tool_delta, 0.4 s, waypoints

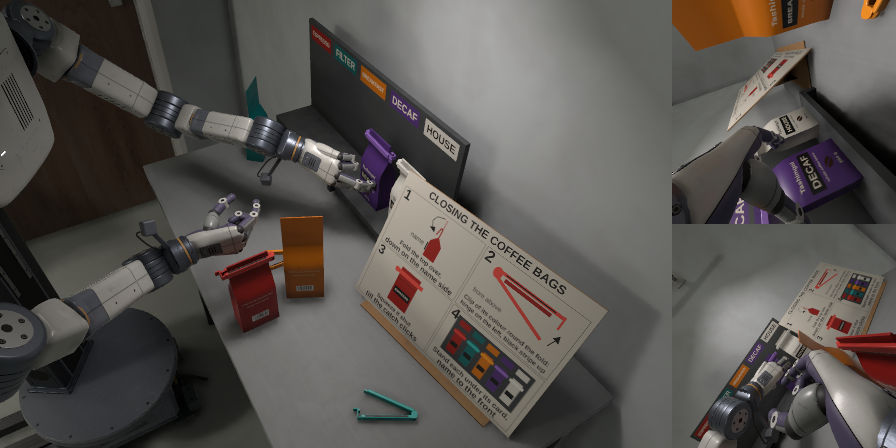R -179 681 739, 30 -9 95, 96 0 -30, 22, tips 15 21 124, 15 73 125, 7 44 74, -10 40 66, -21 39 59. L 54 732 901, 81 38 44, -48 -1 88, 96, tips 15 12 123, 23 -106 124, 6 -106 125, -10 -40 66, -21 -39 60. Base. Camera 891, 1 71 71, 100 -1 0

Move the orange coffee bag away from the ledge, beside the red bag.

R500496495498500500499t500499500i500500500m500500500r500500500l500500500 L498497492500503501500t500493500i500506501m500506500r500500500l500500499 B500500500
